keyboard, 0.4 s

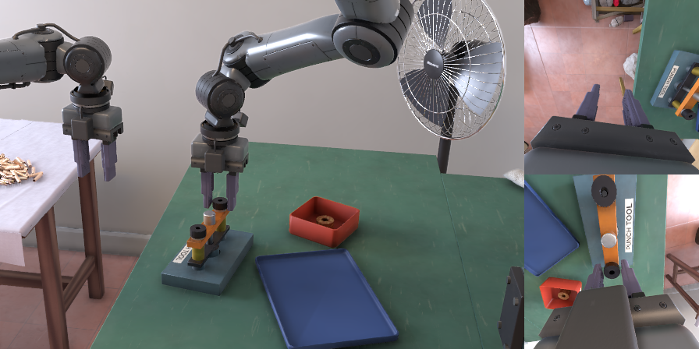R -62 599 1166, 0 100 0, -98 0 20, 34. L -289 548 1178, 0 100 0, 96 0 -29, 42. Base. Camera 702, 1 42 91, 100 -3 0

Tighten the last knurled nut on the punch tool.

R> q30
